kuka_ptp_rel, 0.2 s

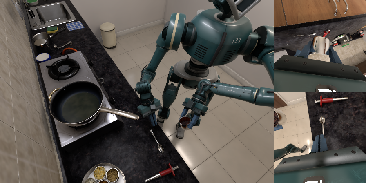R joints 8 16 4 120 42 -98 149, 446 -214 104, 41 42 -81, 72 -70 1, 4. L joints 92 6 -119 119 24 -80 77, 418 -59 134, 75 -25 -61, 61 63 48, 55. Torso joints 480. Camera 790 -229 819, -58 -14 -80, -25 97 2

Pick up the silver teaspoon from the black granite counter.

R: PTP_REL {A1 -1.53, A2 -1.55, A3 -0.49, A4 -2.46, A5 -2.02, A6 4.61, A7 -1.26}
R: GRIP(34.0)
L: GRIP(45.0)
